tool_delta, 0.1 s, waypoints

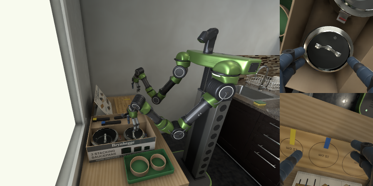R -34 556 1377, 0 100 0, 60 0 -80, 90, tips 0 -54 145, 12 53 147, -12 53 147. L -37 588 749, 0 100 0, -55 0 84, 79, tips 0 48 146, 12 -48 147, -12 -48 147. Base. Camera 768, 1 40 92, 100 -3 0

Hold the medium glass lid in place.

R500500499500500500501t500500500i500501500m500501500 L499501500500500500503t500502500i500498500m500498500 B500500500
